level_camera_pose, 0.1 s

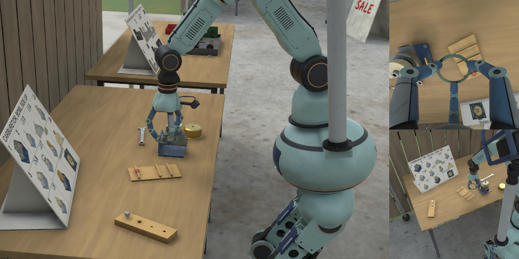R -63 736 1719, 0 100 1, -67 0 -74, 56, tips 0 -35 147, 32 18 147, -31 18 147. Base. Camera 852, 1 38 92, 100 -4 0
R484684680500600501433500426056t500500500i500500500m500500500 B500500500

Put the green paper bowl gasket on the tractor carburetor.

R486677690500600501436500423040t500505499i493496498m507496498
